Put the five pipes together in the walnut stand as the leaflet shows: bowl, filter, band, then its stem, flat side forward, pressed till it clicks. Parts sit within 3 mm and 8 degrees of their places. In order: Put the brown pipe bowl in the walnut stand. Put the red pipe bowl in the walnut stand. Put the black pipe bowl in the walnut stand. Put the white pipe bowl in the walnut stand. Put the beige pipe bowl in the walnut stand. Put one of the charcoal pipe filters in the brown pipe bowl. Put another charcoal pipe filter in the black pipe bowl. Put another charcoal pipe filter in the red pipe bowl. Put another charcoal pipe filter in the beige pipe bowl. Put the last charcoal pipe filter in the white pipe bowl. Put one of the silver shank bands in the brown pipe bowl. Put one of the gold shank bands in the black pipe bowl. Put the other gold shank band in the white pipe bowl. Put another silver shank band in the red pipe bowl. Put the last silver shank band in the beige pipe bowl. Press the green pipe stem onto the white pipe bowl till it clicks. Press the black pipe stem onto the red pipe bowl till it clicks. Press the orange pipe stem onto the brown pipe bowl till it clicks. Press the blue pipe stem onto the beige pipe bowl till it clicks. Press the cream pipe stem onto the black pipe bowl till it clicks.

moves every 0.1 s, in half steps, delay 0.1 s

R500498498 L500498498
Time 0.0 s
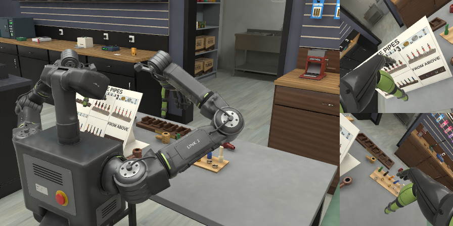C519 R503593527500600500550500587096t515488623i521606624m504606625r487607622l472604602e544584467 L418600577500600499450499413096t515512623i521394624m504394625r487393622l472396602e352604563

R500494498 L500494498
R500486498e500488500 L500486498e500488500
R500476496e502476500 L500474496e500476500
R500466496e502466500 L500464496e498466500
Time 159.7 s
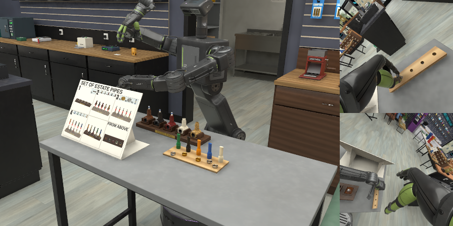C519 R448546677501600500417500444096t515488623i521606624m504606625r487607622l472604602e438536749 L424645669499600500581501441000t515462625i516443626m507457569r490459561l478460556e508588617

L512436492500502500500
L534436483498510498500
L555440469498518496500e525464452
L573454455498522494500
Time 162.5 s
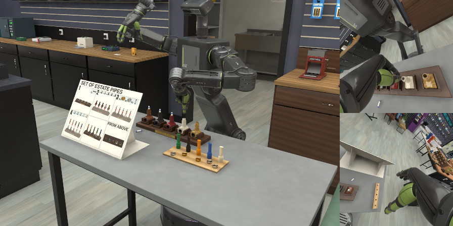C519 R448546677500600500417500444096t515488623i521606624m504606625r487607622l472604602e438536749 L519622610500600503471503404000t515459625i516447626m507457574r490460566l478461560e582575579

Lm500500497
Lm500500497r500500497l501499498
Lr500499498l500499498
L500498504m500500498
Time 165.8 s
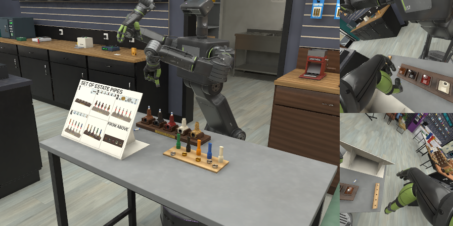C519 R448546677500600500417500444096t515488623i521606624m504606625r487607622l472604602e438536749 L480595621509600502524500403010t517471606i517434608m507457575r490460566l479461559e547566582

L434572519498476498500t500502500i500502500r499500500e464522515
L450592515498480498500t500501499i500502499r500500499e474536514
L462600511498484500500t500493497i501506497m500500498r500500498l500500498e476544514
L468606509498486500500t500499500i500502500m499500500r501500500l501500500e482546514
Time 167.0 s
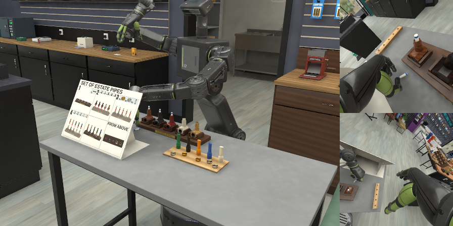C519 R448546677500600500417500444096t515488623i521606624m504606625r487607622l472604602e438536749 L455650628513599503553496416008t517470606i518436607m507457575r490460566l479461559e532589593

hold
L502498500
hold
hold
L502498502
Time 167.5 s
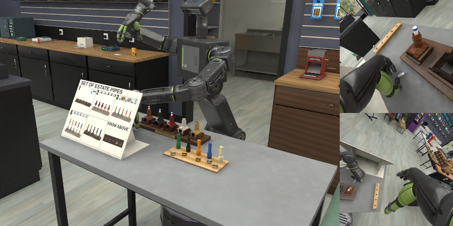C519 R448546677500600500417500444096t515488623i521606624m504606625r487607622l472604602e438536749 L455654628513599503553496416008t517470606i518436607m507457575r490460566l479461559e532590594

hold
hold
L504498500
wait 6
L500502500502498500500
L498508500504498500500
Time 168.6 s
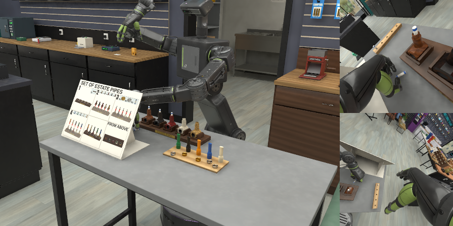C519 R448546677500600500417500444096t515488623i521606624m504606625r487607622l472604602e438536749 L455654628513599503553496416008t517470606i518436607m507457575r490460566l479461559e532590594

L500516502
L502522502
L502518500
L502508500
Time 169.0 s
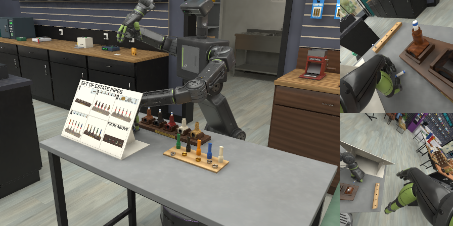C519 R448546677500600500417500444096t515488623i521606624m504606625r487607622l472604602e438536749 L455658628513599505554497416008t517470606i518436607m507457575r490460566l479461559e531593595

hold
Lt500495500i500504501
hold
Li500504501
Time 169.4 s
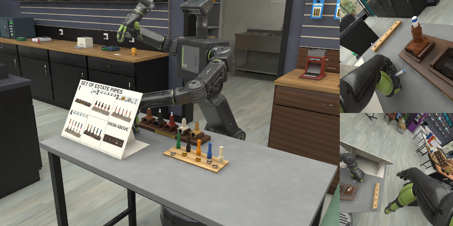C519 R448546677500600500417500444096t515488623i521606624m504606625r487607622l472604602e438536749 L455658628513599505554497416005t517468607i518438607m507457575r490460566l479461559e531593595

Lt500498500i501505500
Lt500499500i501505500
Lt500499500i501505500
Lt500498500i500504500
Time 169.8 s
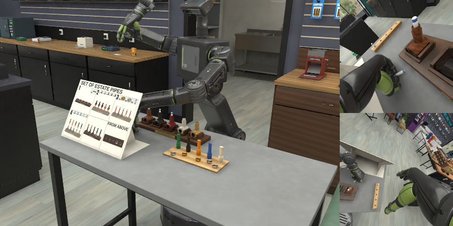C519 R448546677500600500417500444096t515488623i521606624m504606625r487607622l472604602e438536749 L455658628513599505554497416000t518465606i519443608m507457575r490460566l479461559e531593595

Lt500501499i500501499m500500499
L502496500t500498498i500502498m500500497r500500497l500500498
L504492498l501500497
L502486500t501496498i501503499m500500497r500500497
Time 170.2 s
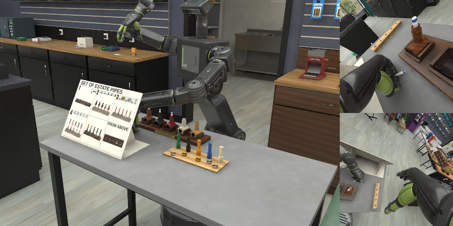C519 R448546677500600500417500444096t515488623i521606624m504606625r487607622l472604602e438536749 L455658628513599505554497416000t517465606i519445607m507457573r490460565l478461558e531593595

L502482500t501497499m500500497r500500497l501499497
L502480502m500500497r500500497
L502480500i500503499m500500497l500500498
L502486502t500497499m500500497r500499497l500500498
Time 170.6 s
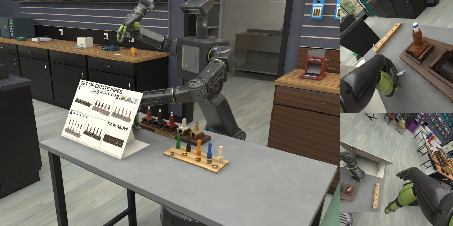C519 R448546677500600500417500444096t515488623i521606624m504606625r487607622l472604602e438536749 L455655627513599505554497416000t518464606i520445607m507457569r490460561l479460555e532592594

Lm500500497
hold
Li500504498m500499498r499499499l500499499
L502498500
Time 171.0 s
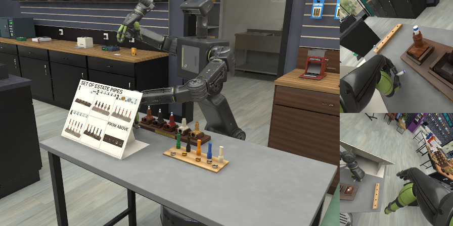C519 R448546677500600500417500444096t515488623i521606624m504606625r487607622l472604602e438536749 L455654627513599505554497416000t518464606i519445608m507456566r490459558l479460553e532591594

hold
hold
hold
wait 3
L508474494496502506500
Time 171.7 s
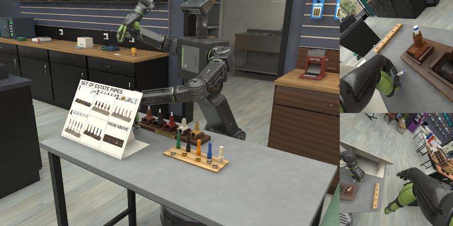C519 R448546677500600500417500444096t515488623i521606624m504606625r487607622l472604602e438536749 L455654627513599505554497416000t518464606i519446608m507456565r490459558l478459553e532591594

L518450484494504512500
L532446473490506522500
L543454465487508530500e573474457
L547460461485508532500
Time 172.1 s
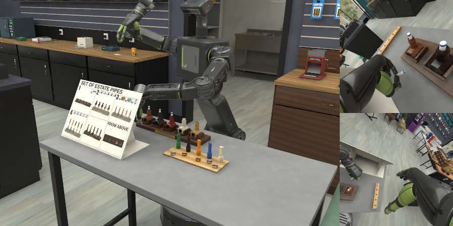C519 R448546677501600500417500444096t515488623i521606624m504606625r487607622l472604602e438536749 L459645623501600498551498414000t518464606i519446608m507456565r490459558l478459553e539588589

L547462461485508532500
L547462467485508532500
L549462471485506534500
L552460477487504534500
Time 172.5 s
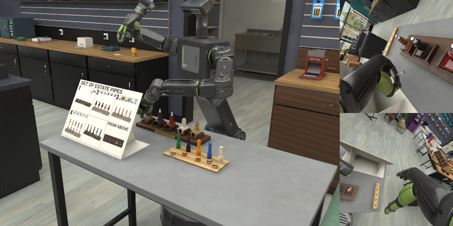C519 R448546677500600500417500444096t515488623i521606624m504606625r487607622l472604602e438536749 L470636613472595486546500411000t518464606i519446608m507456565r490459558l478459553e564583580

L554458483487500534500
L556460493487498534500
L558462499487498534500
L560464501485498534500
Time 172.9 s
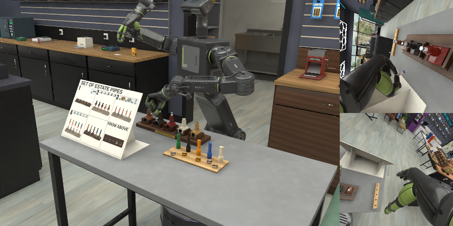C519 R448546677500600500417500444096t515488623i521606624m504606625r487607622l472604602e438536749 L479628610452585478546503411000t518464606i519446608m507456565r490459558l478459553e581580579

L560468501485500534500
L560472503485500534500
L560476503483500532500
L560476505481500532500
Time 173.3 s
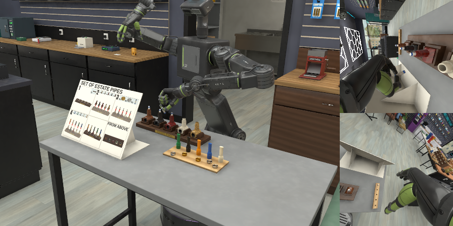C519 R448546677500600500417500444096t515488623i521606624m504606625r487607622l472604602e438536749 L492621610432566468546504411000t518464606i519446608m507456565r490459558l478459553e602573584

L558478505481500532500
Re500500502 L558480507483500532500e567462543
L558482507483500534500e561466543
L556484503481500534500e551468541
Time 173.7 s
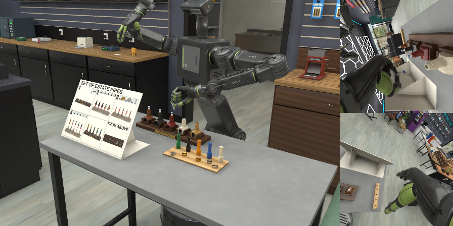C519 R448546677500600500417500444096t515488623i521606624m504606625r487607622l472604602e438536749 L505615610419543461545503411000t518464606i519446608m507456565r490459558l478459553e619563593

L556496505481500530500
L548520503484500528500
L538540501488500522500
L522544502494500512500
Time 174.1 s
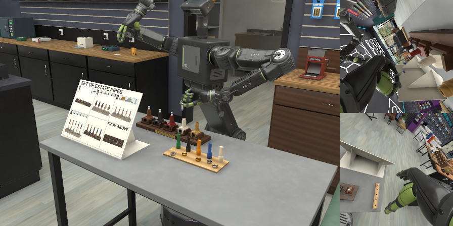C519 R448546677500600500417500444096t515488623i521606624m504606625r487607622l472604602e438536749 L517618610412517457544501410000t518464606i519446608m507456565r490459558l478459553e626559599

L506532502
L500514502
L500502502
hold
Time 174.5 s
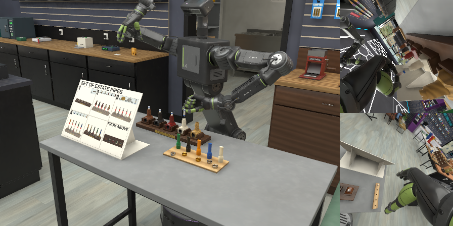C519 R448546677500600500417500444096t515488623i521606624m504606625r487607622l472604602e438536749 L517622610411515457544501410000t518464606i519446608m507456565r490459558l478459553e624561596

hold
hold
Lt500497499i501504497r500499499
hold
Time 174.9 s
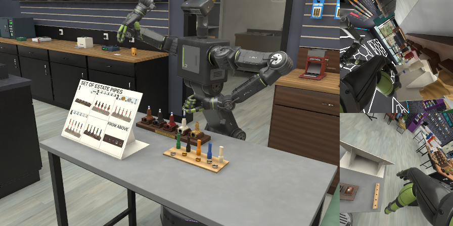C519 R448546677500600500417500444096t515488623i521606624m504606625r487607622l472604602e438536749 L517622610411516457544501410000t518464606i519446608m507456565r490459558l478459553e624561596

L498496504
hold
hold
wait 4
L502504502500500494500
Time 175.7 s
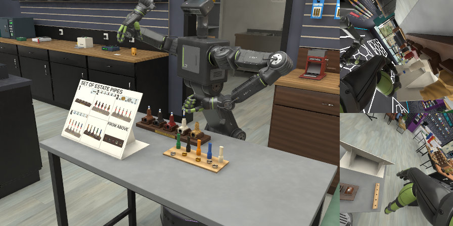C519 R448546677500600500417500444096t515488623i521606624m504606625r487607622l472604602e438536749 L517622610411516457544501410000t518464606i519446607m507456565r490458557l478459552e624561596

L504510502500500486500
L504512504500500482500
L504510504500500482500
hold
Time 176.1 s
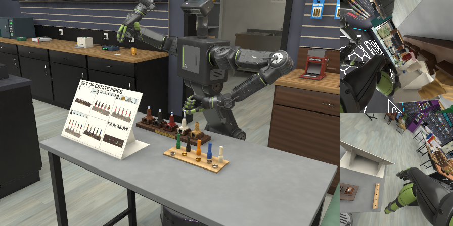C519 R448546677500600500417500444096t515488623i521606624m504606625r487607622l472604602e438536749 L518625610413523457544498410000t518464606i519446607m507456565r490458557l478459552e624560597

L502500502
hold
hold
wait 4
L500498504498500498500
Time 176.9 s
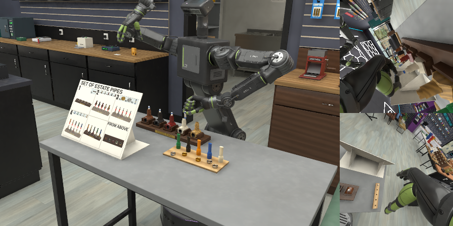C519 R448546677500600500417500444096t515488623i521606624m504606625r487607622l472604602e438536749 L518626610414527457544496410000t518464606i519446607m507456565r490458557l478459552e625560598

hold
L502502504500500500500
L502506504
L500508502
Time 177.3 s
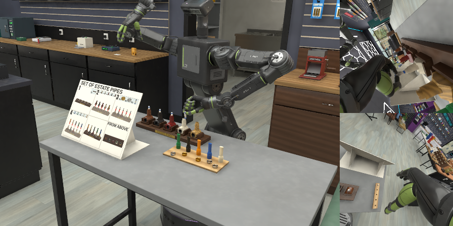C519 R448546677500600500417500444096t515488623i521606624m504606625r487607622l472604602e438536749 L518626611414528456544496410000t517464606i519446607m507456565r490458557l478459552e625560597

L500510502
L500512502
L502514502
L502516502
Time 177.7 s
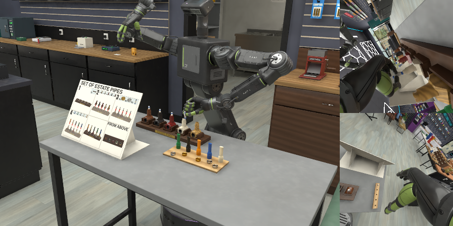C519 R448546677500600500417500444096t515488623i521606624m504606625r487607622l472604602e438536749 L518629611414527457544496410000t517464606i519446607m507456565r490458557l478459552e623561596

L502516502
L502512502
L500508502
hold
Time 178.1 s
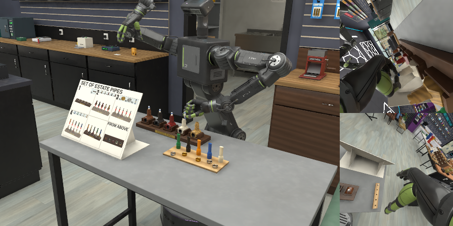C519 R448546677500600500417500444096t515488623i521606624m504606625r487607622l472604602e438536749 L518631611414527457544496410000t517464606i519446607m507456565r490458557l478459552e622562595

hold
hold
Lt501499500i501502499
Lt499500500i500501500
Lt500502500i500498500
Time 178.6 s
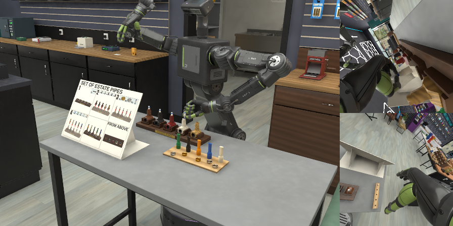C519 R448546677500600500417500444096t515488623i521606624m504606625r487607622l472604602e438536749 L518631611414527457544496410000t517465606i519446607m507456565r490458557l478459552e622563595

Lt500504500i499495500
Lt501507500i499490500m500500502r500500502l500500502
Lt501504500i499492500m500501505l500500503
Lm500501507r500502506l500501503
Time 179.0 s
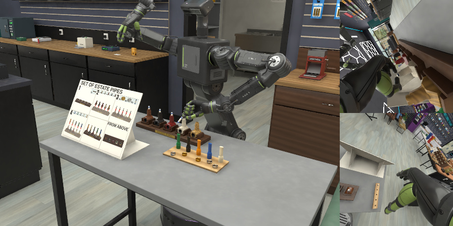C519 R448546677500600500417500444096t515488623i521606624m504606625r487607622l472604602e438536749 L518632610414528457544495410007t517470606i518439607m507456566r490458558l478459553e622563595

Ll500500503
L502484502m500500504r500501504
L502460502r500500502l500500502
L500444504m500500502r500500502
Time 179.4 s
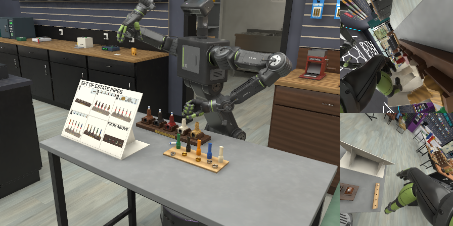C519 R448546677500600500417500444096t515488623i521606624m504606625r487607622l472604602e438536749 L518630610414528456544495410008t517470606i518436607m507457573r490460564l478459557e622562595

L500440504r500500502
L500448504l501500501
L500464502r500500501
L500480502
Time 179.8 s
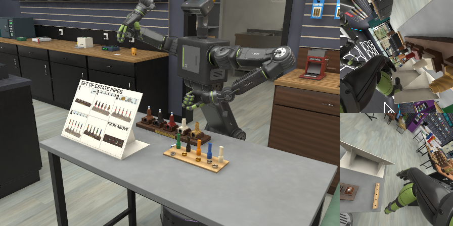C519 R448546677500600500417500444096t515488623i521606624m504606625r487607622l472604602e438536749 L518618611414528456544495410008t517470606i518436607m507457574r490460566l478460558e628556601

L500490502l500501501
hold
hold
hold
L510504502500512504500t499511501i498488500
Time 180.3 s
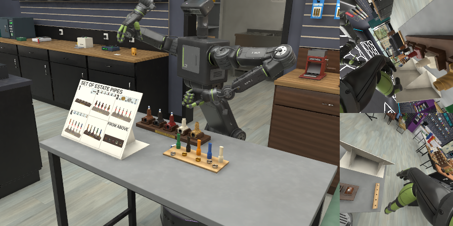C519 R448546677500600500417500444096t515488623i521606624m504606625r487607622l472604602e438536749 L518617610414528456544495410008t517470606i518436607m507457574r490460566l478461559e629554602

L520510502500524508500t498512501i498486500
L526514502500530508500
L528514502500534508500t498506500
L530516503500536508500
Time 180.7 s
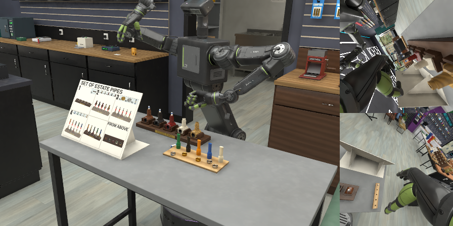C519 R448546677500600500417500444096t515488623i521606624m504606625r487607622l472604602e438536749 L521618611408524469531497405026t516481607i516423607m507457574r490460566l478461559e626552600

L526516502500536508500t501502500
L522514498498536504500t501501500
L518514492498536500500
L510512488496534496500
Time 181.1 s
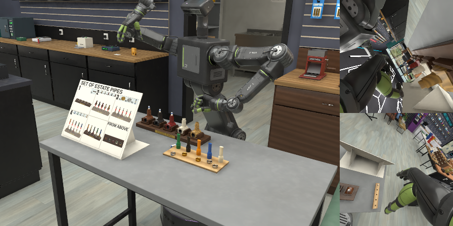C519 R448546677500600500417500444096t515488623i521606624m504606625r487607622l472604602e438536749 L527622611402519495504497400029t516484607i516422607m507457574r490460566l478461559e623553597

L502510484492534490500
L494508480490532484500
L488506476488528478500
L480502472484522476500
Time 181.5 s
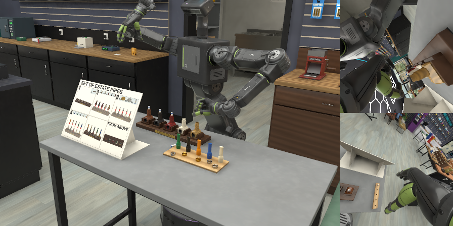C519 R448546677500600500417500444096t515488623i521606624m504606625r487607622l472604602e438536749 L527625608407528522476494403029t516484607i516422607m507457574r490460566l478461559e618560592

L477500470484518474500
L474500472484518472500
L472500472482516472500
L470500471482516472500
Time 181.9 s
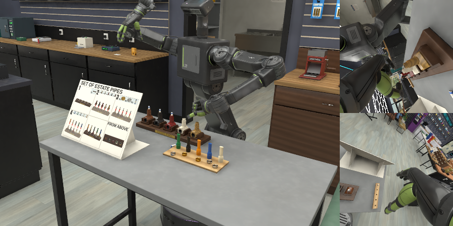C519 R448546677500600500417500444096t515488623i521606624m504606625r487607622l472604602e438536749 L523626602416546530462490408029t516484607i516422607m507457574r490460566l478461559e614566589

L470500473484516472500
L470500475484518472500
L470502477482518472500
L470502479482518472500
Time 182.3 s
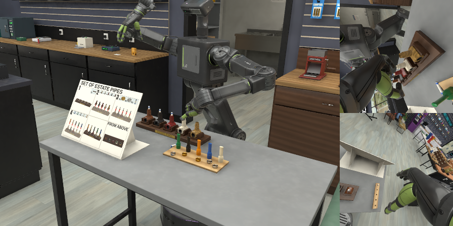C519 R448546677500600500417500444096t515488623i521606624m504606625r487607622l472604602e438536749 L517628595432566533448489415029t516484607i516422607m507457574r490460566l478461559e602576584

L472502482484520472500
L472504484486520472500
L470504485486520472500
L470504487484522474500
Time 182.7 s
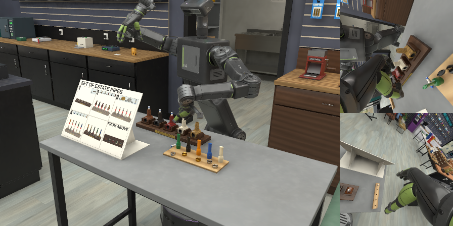C519 R448546677500600500417500444096t515488623i521606624m504606625r487607622l472604602e438536749 L512629591453582533434493425029t516484607i516422607m507457574r490460566l478461559e585583581

L472506490484522474500e412494496
L472508490484520474500e414482499
L474510490484518474500e416478503
L478516490482516474500e424474507
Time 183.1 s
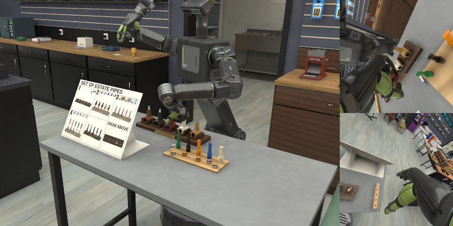C519 R448546677500600500417500444096t515488623i521606624m504606625r487607622l472604602e438536749 L506632587476592530422500437029t516484607i516422607m507457574r490460566l478461559e566583580

L482520488478514476500e430472509
L494532488472508482500e450476505
L504544490468500485500e472482504
L512558492472496492500e488496504
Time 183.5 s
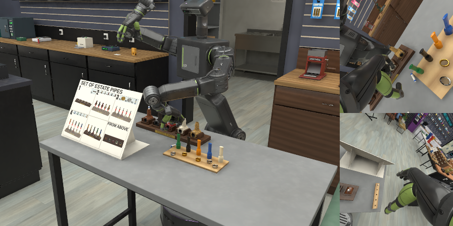C519 R448546677500600500417500444096t515488623i521606624m504606625r487607622l472604602e438536749 L503638584496599516417506444029t516484607i516422607m507457574r490460566l478461559e552577581

L512564496478496496500e492506506
L508552500488498498500e490512506
L502532500
L502514500
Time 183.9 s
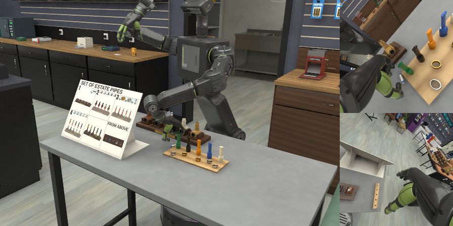C519 R448546677500600500417500444096t515488623i521606624m504606625r487607622l472604602e438536749 L505650582501600500419501442029t516484607i516422607m507457574r490460566l478461559e550578582

hold
L502498504
hold
hold
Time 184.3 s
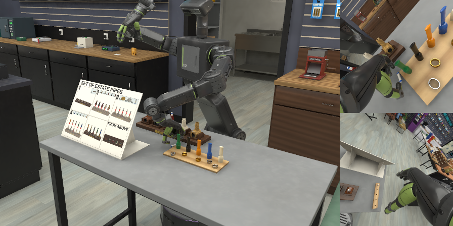C519 R448546677500600500417500444096t515488623i521606624m504606625r487607622l472604602e438536749 L505653581501600500419501442029t516484607i516422607m507457574r490460566l478461559e550579582

hold
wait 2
L500502504498498504500
L498508504
L500512502500498504500
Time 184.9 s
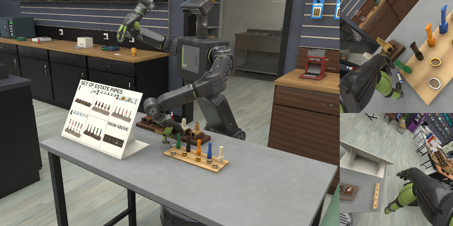C519 R448546677500600500417500444096t515488623i521606624m504606625r487607622l472604602e438536749 L505653582500600500419500441029t516484607i516422607m507457574r490460566l478461559e550579582

L500514502
L500516502
L500516502
L502510502
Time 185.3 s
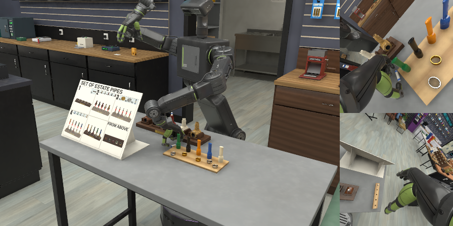C519 R448546677500600500417500444096t515488623i521606624m504606625r487607622l472604602e438536749 L505657582498600500420498441029t516484607i516422607m507457574r490460566l478461559e550581583

L502504502
hold
Lt501495499i501506500
Lt501494500i500502500
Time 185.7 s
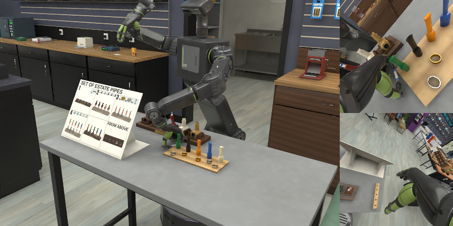C519 R448546677500600500417500444096t515488623i521606624m504606625r487607622l472604602e438536749 L505658582498600500420498441029t516484607i516422607m507457574r490460566l478461559e550581583

Lt500496499i500503499m500500499r500500498l501500499
Lt500497499i500503499m500500497r500500497l501500497
Lt500498499
Lm500500497r500500497
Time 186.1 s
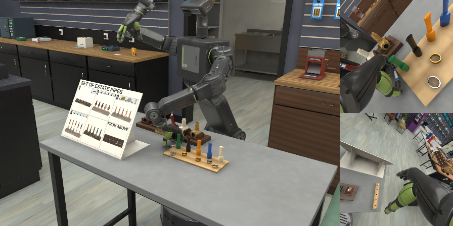C519 R448546677500600500417500444096t515488623i521606624m504606625r487607622l472604602e438536749 L505659582498600500420498441021t516478606i517427606m507457572r490460564l479461557e550582583

Lt500499500i500503501m500500503r500500503l500500503
Lt501498501i500499501r500500503
Lt500499500i500501500m500500502r500500502l500500502
Lt500498499i500502499m500500497r500500498l500500498
